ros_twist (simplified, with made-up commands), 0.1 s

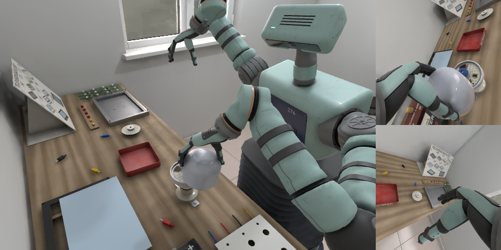R 406 -245 354, 0 0 -100, 65 -76 0, 81, tips 13 -8 104, 18 86 105, 3 87 105. L 488 84 194, 0 0 -100, -91 41 -1, 81, tips 12 11 103, 19 -90 103, 4 -91 104. Base. Camera 696 474 591, -33 -77 -54, -92 39 0

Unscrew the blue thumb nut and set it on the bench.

right_twist: {linear: {x: 0.057, y: 0.137, z: -0.084}, angular: {x: 0.00, y: 0.00, z: -0.60}}
right_gripper: {position: 0.060}
right_thumb: {thumb_x: 0.001, thumb_y: 0.033, thumb_z: -0.004}
right_index: {index_x: -0.001, index_y: -0.037, index_z: -0.002}
right_middle: {middle_x: 0.000, middle_y: -0.025, middle_z: 0.000}
left_twist: {linear: {x: -0.042, y: 0.224, z: 0.005}, angular: {x: 0.00, y: 0.00, z: 0.00}}
left_gripper: {position: 0.074}
left_thumb: {thumb_x: -0.002, thumb_y: 0.020, thumb_z: 0.000}
left_index: {index_x: 0.000, index_y: 0.000, index_z: 0.000}
left_middle: {middle_x: 0.000, middle_y: 0.000, middle_z: 0.000}
cmd_vel: {linear: {x: 0.000, y: 0.000}, angular: {z: 0.00}}
